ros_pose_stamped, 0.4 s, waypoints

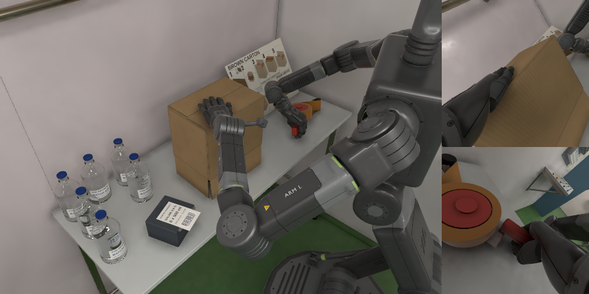R 313 -378 772, 0 -1 -100, -99 -15 0, 0, tips 19 57 114, 21 63 122, 6 42 121, -12 56 120, -27 61 109. L 474 6 1004, 28 -34 -90, -56 70 -44, 28, tips 51 -105 74, 27 -143 97, 4 -153 102, -18 -145 97, -40 -123 85. Base. Camera 47 846 1705, 35 -69 -64, -90 -44 -2
right_pose: {position: {x: 0.3126, y: -0.3777, z: 0.7716}, orientation: {x: 0.758, y: -0.652, z: 0.000, w: 0.003}}
right_gripper: {position: 0.0000}
right_thumb: {thumb_x: 0.0192, thumb_y: 0.0571, thumb_z: 0.1142}
right_index: {index_x: 0.0207, index_y: 0.0632, index_z: 0.1224}
right_middle: {middle_x: 0.0058, middle_y: 0.0423, middle_z: 0.1205}
right_ring: {ring_x: -0.0124, ring_y: 0.0564, ring_z: 0.1197}
right_little: {little_x: -0.0272, little_y: 0.0610, little_z: 0.1089}
left_pose: {position: {x: 0.4735, y: 0.0055, z: 1.0039}, orientation: {x: -0.324, y: 0.918, z: -0.215, w: 0.078}}
left_gripper: {position: 0.0281}
left_thumb: {thumb_x: 0.0506, thumb_y: -0.1052, thumb_z: 0.0743}
left_index: {index_x: 0.0271, index_y: -0.1433, index_z: 0.0968}
left_middle: {middle_x: 0.0044, middle_y: -0.1533, middle_z: 0.1018}
left_ring: {ring_x: -0.0176, ring_y: -0.1448, ring_z: 0.0973}
left_little: {little_x: -0.0400, little_y: -0.1225, little_z: 0.0850}
base: {forward: 0.0000, left: 0.0000, turn_left: 0.000}

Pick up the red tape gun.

right_pose: {position: {x: 0.3135, y: -0.3774, z: 0.7688}, orientation: {x: 0.758, y: -0.652, z: 0.000, w: 0.000}}
right_thumb: {thumb_x: 0.0170, thumb_y: 0.0423, thumb_z: 0.1211}
right_index: {index_x: 0.0223, index_y: 0.0543, index_z: 0.1231}
right_middle: {middle_x: 0.0052, middle_y: 0.0335, middle_z: 0.1125}
right_ring: {ring_x: -0.0103, ring_y: 0.0388, ring_z: 0.1094}
right_little: {little_x: -0.0228, little_y: 0.0456, little_z: 0.1033}
left_pose: {position: {x: 0.4723, y: 0.0084, z: 0.9903}, orientation: {x: -0.330, y: 0.922, z: -0.191, w: 0.069}}
left_gripper: {position: 0.0133}
left_thumb: {thumb_x: 0.0487, thumb_y: -0.1052, thumb_z: 0.0749}
left_index: {index_x: 0.0275, index_y: -0.1379, index_z: 0.1027}
left_middle: {middle_x: 0.0010, middle_y: -0.1460, middle_z: 0.1097}
left_ring: {ring_x: -0.0187, ring_y: -0.1419, ring_z: 0.1004}
left_little: {little_x: -0.0399, little_y: -0.1222, little_z: 0.0858}
base: {forward: 0.0002, left: 0.0000, turn_left: 0.000}
